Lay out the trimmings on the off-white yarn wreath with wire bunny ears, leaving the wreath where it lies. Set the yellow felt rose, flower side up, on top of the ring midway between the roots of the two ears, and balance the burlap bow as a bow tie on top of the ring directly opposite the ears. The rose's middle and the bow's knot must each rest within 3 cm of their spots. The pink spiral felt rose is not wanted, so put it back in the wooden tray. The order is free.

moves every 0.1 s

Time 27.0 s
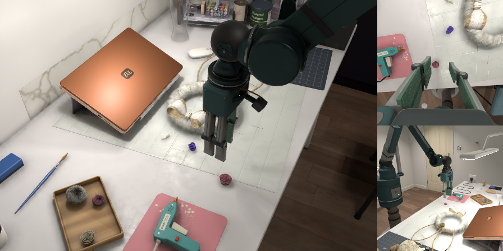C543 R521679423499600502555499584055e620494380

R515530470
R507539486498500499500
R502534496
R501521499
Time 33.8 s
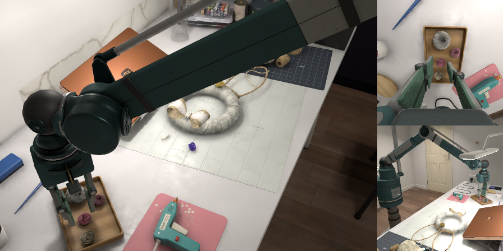C543 R433689385500600500589500545042e572540364

R519463497499500500531
R526468497
R527478496500500500536
R522487496
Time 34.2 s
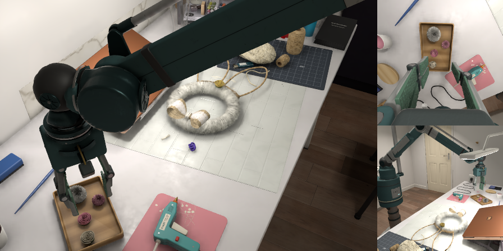C543 R443676383499600500589501545079e582525363

R514492498
R507497499
R503499499
hold
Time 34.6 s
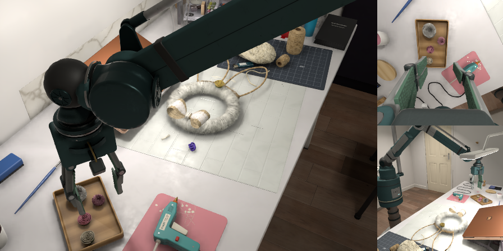C543 R448674382500600500589500545079e585521363

hold
hold
hold
hold
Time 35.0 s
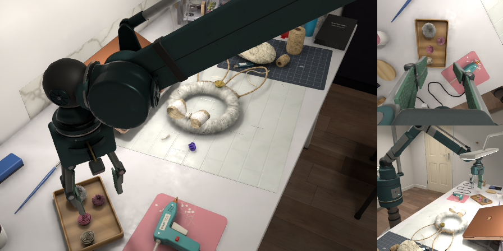C543 R448673382500600500589500545079e585522363

hold
hold
hold
hold
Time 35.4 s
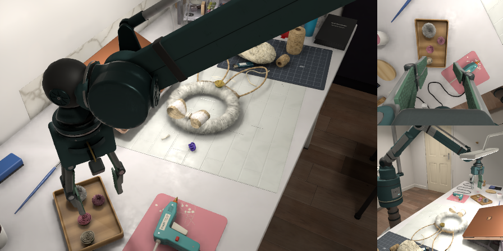C543 R448674382500600500589500545079e585522363

hold
hold
hold
hold
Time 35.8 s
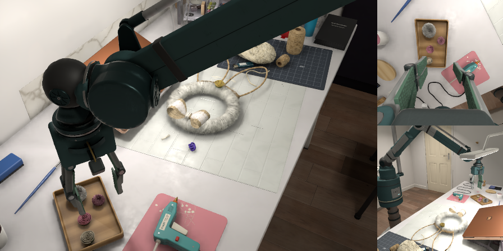C543 R448674382500600500589500545079e585522363

done
